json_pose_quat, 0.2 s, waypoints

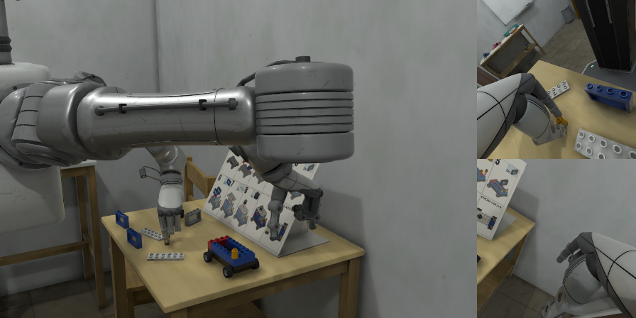R 522 -286 195, 2 9 -100, 99 -14 0, 56, tips 11 2 134, 16 100 136, 7 47 80, -11 43 71. L 464 172 25, 0 1 -100, 49 87 0, 5, tips 16 -33 134, 17 -63 136, 7 -47 80, -11 -44 71. Base. Camera -83 -928 566, 57 78 -25, 81 -59 0
{"right": {"position": [0.522, -0.286, 0.195], "rotation": [0.028, -0.754, -0.656, -0.035], "gripper": 0.056, "thumb": [0.011, 0.002, 0.134], "index": [0.016, 0.100, 0.136], "middle": [0.007, 0.047, 0.080], "ring": [-0.011, 0.043, 0.071]}, "left": {"position": [0.464, 0.172, 0.025], "rotation": [0.002, -0.256, -0.967, -0.003], "gripper": 0.005, "thumb": [0.016, -0.033, 0.134], "index": [0.017, -0.063, 0.136], "middle": [0.007, -0.047, 0.080], "ring": [-0.011, -0.044, 0.071]}, "base": [0.000, 0.000, 0.000]}

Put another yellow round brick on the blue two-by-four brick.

{"right": {"position": [0.522, -0.287, 0.195], "rotation": [0.034, -0.754, -0.655, -0.041], "gripper": 0.055, "ring": [-0.011, 0.044, 0.071]}, "left": {"position": [0.466, 0.167, 0.048], "gripper": 0.000, "thumb": [0.020, -0.065, 0.121], "index": [0.023, -0.033, 0.121], "middle": [0.007, -0.047, 0.077], "ring": [-0.011, -0.044, 0.068]}}
